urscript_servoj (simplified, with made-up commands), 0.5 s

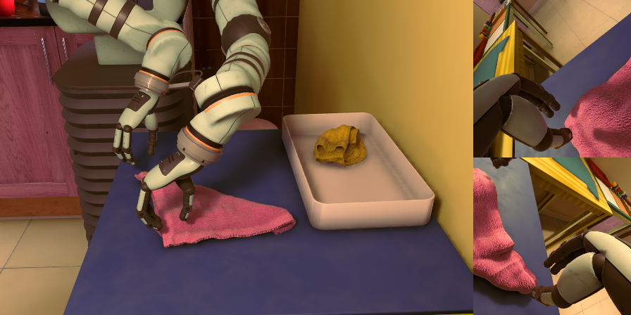R joints 110 -1 -107 72 115 -100 173, 452 100 857, -2 3 -100, 71 -71 -4, 28, tips 13 19 105, 18 60 106, 4 60 105. L joints 67 25 -21 40 99 -94 -39, 640 171 850, -1 4 -100, -24 97 4, 26, tips 13 -20 104, 17 -59 105, 4 -58 105. Torso joints 236. Base. Camera 1234 259 1271, -88 2 -48, 2 100 -1
right: servoj([1.9242, -0.0181, -1.8674, 1.2626, 2.0073, -1.7490, 3.0200])
right: rq_move(166)
right: set_thumb([0.013, 0.019, 0.105])
right: set_index([0.018, 0.060, 0.106])
right: set_middle([0.004, 0.060, 0.105])
left: servoj([1.1625, 0.4393, -0.3742, 0.6951, 1.7297, -1.6447, -0.6832])
left: rq_move(172)
left: set_thumb([0.013, -0.020, 0.104])
left: set_index([0.017, -0.059, 0.105])
left: set_middle([0.004, -0.058, 0.105])
set_torso([0.236])
set_base([0.000, 0.000, 0.0000])

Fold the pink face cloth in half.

right: servoj([1.9082, -0.0214, -1.8858, 1.2913, 1.9353, -1.7251, 3.0022])
right: set_index([0.018, 0.059, 0.106])
left: servoj([1.1613, 0.4280, -0.3746, 0.6711, 1.7183, -1.6246, -0.7089])
left: rq_move(171)
left: set_middle([0.004, -0.059, 0.105])
set_base([0.000, 0.000, 0.0004])
